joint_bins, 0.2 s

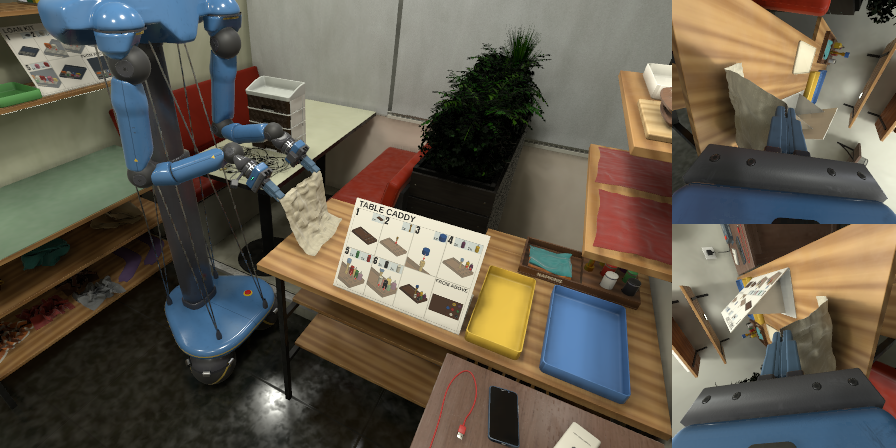R joints -36 -14 122 -36 -62 -49, 484 -65 214, 85 -2 -53, -53 2 -85, 2. L joints -10 -20 127 -10 -49 -79, 492 171 214, 85 -2 -52, 52 -1 85, 2. Torso joints 844. Base. Camera 1191 -1048 915, -37 74 -56, 89 46 2

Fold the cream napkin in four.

143 122 153 145 121 103 0 107 133 143 112 105 145 0 128 128 128 128
